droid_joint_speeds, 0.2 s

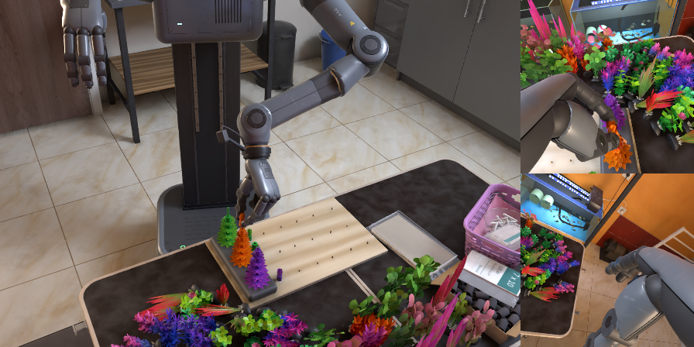R joints 68 98 -44 117 -92 74 -139, 500 -234 515, 0 0 -100, 100 0 0, 96, tips 17 -13 122, 29 106 123, 6 107 125, -18 107 121. L joints 47 44 -80 105 16 -67 134, 571 36 165, 15 -43 -89, -81 -57 13, 0, tips 16 -34 123, 24 -57 125, 6 -45 63, -14 -42 56. Torso joints 594. Camera 1417 -81 929, -79 14 -60, 15 99 3

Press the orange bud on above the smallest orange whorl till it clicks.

[-0.01, 0.01, 0.00, -0.01, 0.01, -0.01, -0.01, 0.00, 0.000, 0.000, 0.000, 0.000, 0.000, 0.000, 0.000, 0.000, 0.000, 0.000, 0.000, 0.000, -0.03, -0.04, -0.02, -0.07, -0.04, 0.03, 0.01, 1.00, 0.000, 0.000, 0.000, 0.000, 0.000, 0.000, 0.000, 0.000, 0.000, 0.000, 0.000, 0.000, 0.000]
